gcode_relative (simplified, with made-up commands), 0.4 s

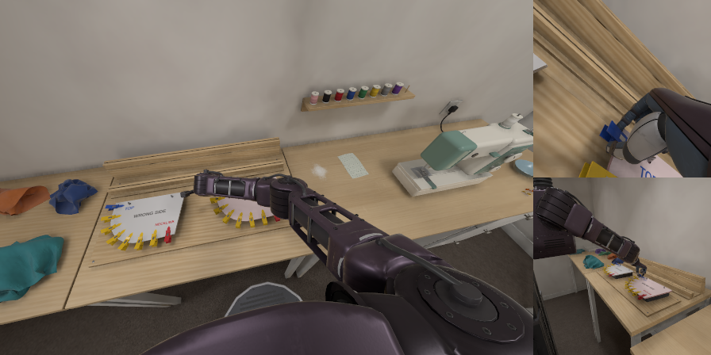R 558 113 54, 1 0 -100, 100 -2 1, 10, tips 13 24 105, 13 54 105, 6 38 54, -8 36 48, -18 35 44. Base. Head -12 53. Camera 124 -16 672, 58 -12 -80, -21 -98 0

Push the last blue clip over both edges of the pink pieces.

G91 G1 X-12.3 Y5.2 Z30.6 A0.0 B0.0 C0.0 S21.4
M100 (thumb) 0.0 -6.3 0.0
M100 (index) 0.1 6.2 -0.1
M100 (middle) 0.0 -0.5 6.3
M100 (ring) 0.2 -0.6 3.7
M100 (little) 0.8 -1.5 3.7
